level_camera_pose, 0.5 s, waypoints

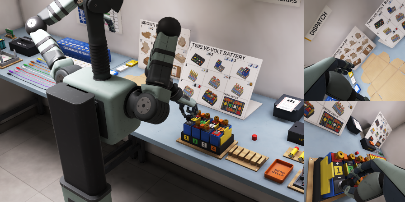R 107 950 1508, 1 100 0, 100 -1 2, 14, tips 14 25 104, 20 51 105, 6 51 105, -9 36 47. L -258 686 1869, 0 100 0, -63 0 -78, 81, tips 13 10 103, 18 -89 104, 3 -89 105, -11 -90 102. Base. Camera 1087, -3 50 87, 100 6 0
R527737627501600500600499502014t500500500i500500500m500500500r500500500 L436672717500600500437500422081t500500500i500500500m500500500r500500500 B500500500

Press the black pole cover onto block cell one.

R527736627501600500600499502000t501515495i499493498m500492497
